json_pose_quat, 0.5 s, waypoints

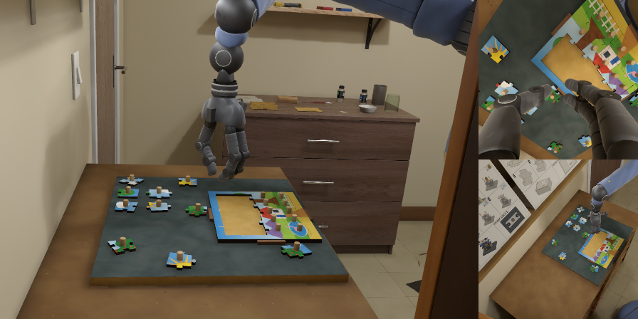R 708 -161 116, 0 1 -100, -72 70 1, 22, tips 0 -23 176, 15 21 178, -15 22 178. Base. Camera 784 990 510, -10 -95 -30, -99 8 7
{"arm": {"position": [0.708, -0.161, 0.116], "rotation": [0.004, -0.390, 0.921, 0.006], "gripper": 0.022, "thumb": [0.000, -0.023, 0.176], "index": [0.015, 0.021, 0.178], "middle": [-0.015, 0.022, 0.178]}, "base": [0.000, 0.000, 0.000]}

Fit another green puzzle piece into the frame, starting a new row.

{"arm": {"position": [0.729, -0.147, 0.117], "rotation": [0.004, -0.390, 0.921, 0.005], "index": [0.015, 0.022, 0.178]}}
